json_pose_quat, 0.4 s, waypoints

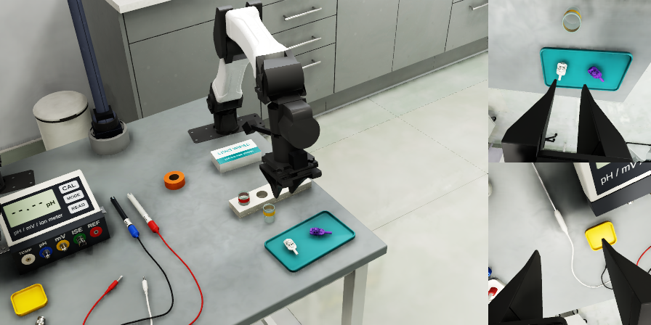R 398 -297 127, 3 3 -100, 7 100 3, 75. L 486 279 112, 21 -1 -98, -7 100 -2, 31. Camera 1312 -69 854, -76 25 -60, 35 93 -6
{"right": {"position": [0.398, -0.297, 0.127], "rotation": [0.014, 0.034, 0.999, 0.013], "gripper": 0.075}, "left": {"position": [0.486, 0.279, 0.112], "rotation": [0.107, -0.034, 0.994, -0.007], "gripper": 0.031}}

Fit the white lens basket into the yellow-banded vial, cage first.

{"left": {"position": [0.563, 0.266, 0.052], "rotation": [0.203, -0.040, 0.978, 0.011]}}
